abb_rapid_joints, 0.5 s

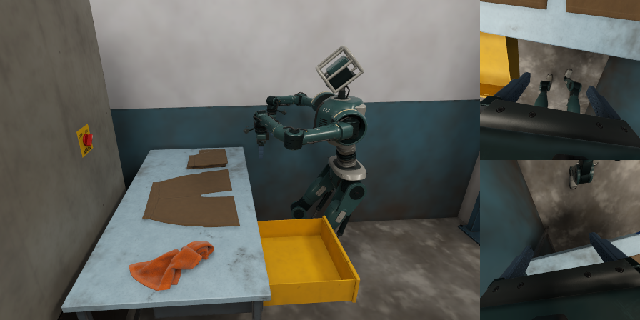R joints 68 75 -63 121 -92 98 -136, 372 -330 1026, 0 0 -100, 0 100 0, 110. L joints 87 25 -82 93 88 -97 68, 471 77 1038, 0 0 -100, 0 -100 0, 110. Torso joints 448. Base. Camera 575 1634 1686, 1 -91 -41, -100 0 -1
T_ROB_R: MoveAbsJ [68.2,75.0,-63.2,120.7,-91.9,97.7,-135.7], vmax, fine, tool0;
T_ROB_R: g_MoveTo 110.0;
T_ROB_L: MoveAbsJ [87.3,25.4,-82.2,93.3,87.9,-96.8,67.7], vmax, fine, tool0;
T_ROB_L: g_MoveTo 110.0;
Set_torso [447.9];
Set_base [0.0,0.0,0.0];

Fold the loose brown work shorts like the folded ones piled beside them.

T_ROB_L: MoveAbsJ [87.3,25.4,-82.2,93.4,87.9,-96.7,67.7], vmax, fine, tool0;
Set_base [150.6,0.2,-3.0];
